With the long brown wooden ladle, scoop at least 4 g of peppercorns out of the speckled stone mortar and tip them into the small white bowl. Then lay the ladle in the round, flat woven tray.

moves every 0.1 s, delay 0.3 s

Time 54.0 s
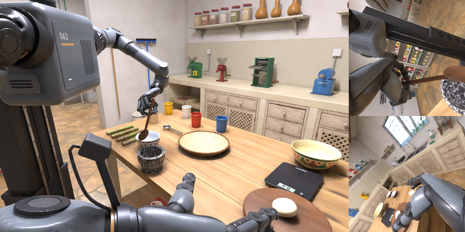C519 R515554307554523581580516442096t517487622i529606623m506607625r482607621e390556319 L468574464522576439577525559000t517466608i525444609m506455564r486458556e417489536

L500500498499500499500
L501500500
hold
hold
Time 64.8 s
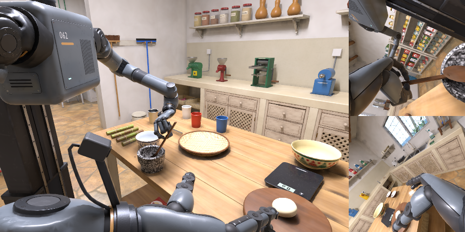C519 R514553307554523581580516442096t517487622i529606623m506607625r482607621e390556319 L487596447524578443559535573000t517466608i525444609m506455564r486458556e424525529

L503504503508490502500
L505505504508488502500
L507506505508487502500
L508506505508486502500
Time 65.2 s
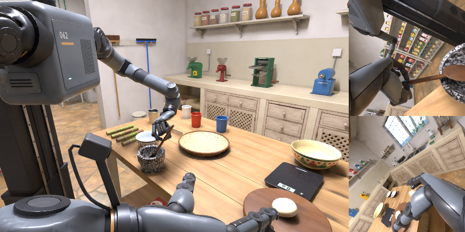C519 R515553307554523581580517442096t517487622i529606623m506607625r482607621e390556319 L486597445520582446563531571000t518466608i525444609m506455564r486458556e428526528

L506503503505490501500
L502501501
hold
L500500501500500500500t501493497
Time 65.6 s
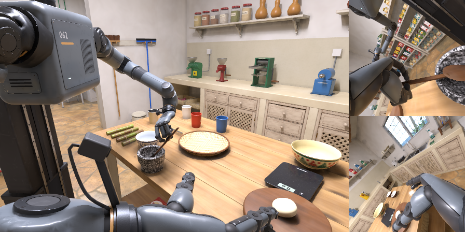C519 R514553307554523581580516442096t517487622i529606623m506607625r482607621e390556319 L489600448526588461547524585000t518466608i525444609m506455564r486458556e427522530

hold
hold
hold
hold
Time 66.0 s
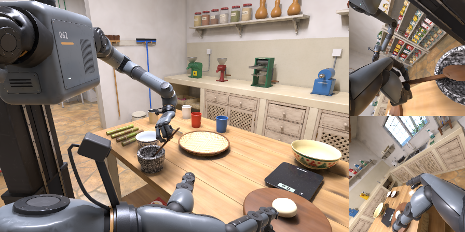C519 R514553307554523581580516442096t517487622i529606623m506607625r482607621e390556319 L489600448526588461545524586000t517466608i525444609m506455564r486458556e426521531

hold
hold
hold
hold
